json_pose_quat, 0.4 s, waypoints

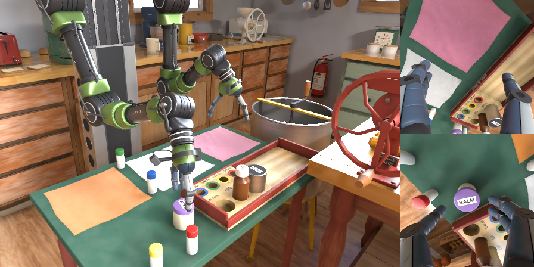R 635 -171 101, 0 0 -100, -91 41 0, 78, tips 0 -48 145, 12 46 146, -12 47 146. L 413 240 163, 0 0 -100, 86 51 0, 126, tips 0 75 145, 12 -74 147, -12 -74 147. Base. Camera 1152 -595 582, -67 62 -41, 67 74 2
{"right": {"position": [0.635, -0.171, 0.101], "rotation": [0.001, 0.542, -0.840, -0.001], "gripper": 0.078, "thumb": [0.000, -0.048, 0.145], "index": [0.012, 0.046, 0.146], "middle": [-0.012, 0.047, 0.146]}, "left": {"position": [0.413, 0.240, 0.163], "rotation": [0.002, -0.495, -0.869, 0.001], "gripper": 0.126, "thumb": [0.000, 0.075, 0.145], "index": [0.012, -0.074, 0.147], "middle": [-0.012, -0.074, 0.147]}, "base": [0.000, 0.000, 0.000]}

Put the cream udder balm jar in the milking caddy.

{"right": {"position": [0.635, -0.172, 0.049], "rotation": [0.002, 0.540, -0.841, 0.000], "index": [0.012, 0.047, 0.146]}}
